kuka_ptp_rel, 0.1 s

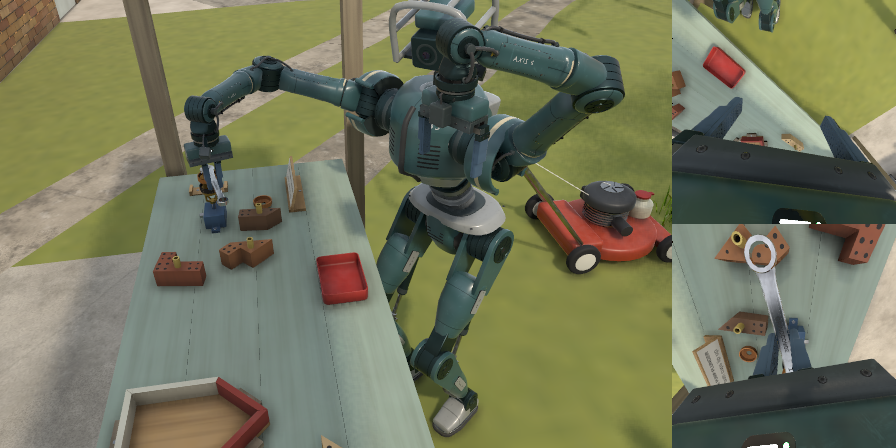R joints 113 47 -108 78 -75 92 -45, 532 -316 179, 0 0 -100, 96 -29 0, 17. L joints -8 140 37 86 141 -109 26, 355 311 434, 0 0 -100, 0 100 0, 110. Torso joints 375. Base. Camera 1059 878 919, -50 -65 -57, -77 63 -4

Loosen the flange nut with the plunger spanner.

R: PTP_REL {A1 -0.03, A2 0.18, A3 0.01, A4 -0.28, A5 -0.05, A6 0.07, A7 -0.44}
R: GRIP(0.2)
L: PTP_REL {A1 -0.02, A2 0.11, A3 0.04, A4 0.00, A5 0.06, A6 0.01, A7 0.06}
